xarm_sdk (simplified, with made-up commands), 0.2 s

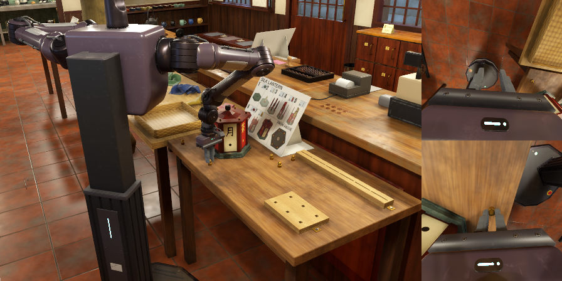R 343 -201 37, -1 0 -100, -86 51 1, 14. L 413 349 295, 0 -1 -100, 78 -63 0, 36. Base. Camera -1116 -697 826, 86 29 -41, 30 -95 -4
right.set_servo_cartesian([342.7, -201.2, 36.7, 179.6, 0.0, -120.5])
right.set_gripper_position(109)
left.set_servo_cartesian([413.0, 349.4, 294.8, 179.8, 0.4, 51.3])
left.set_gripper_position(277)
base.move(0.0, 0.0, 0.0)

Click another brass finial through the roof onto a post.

right.set_servo_cartesian([343.5, -200.7, 46.3, 179.6, 0.1, -120.6])
right.set_gripper_position(47)
left.set_servo_cartesian([412.8, 349.3, 294.9, 179.8, 0.3, 51.3])
base.move(0.0, -0.1, 0.0)
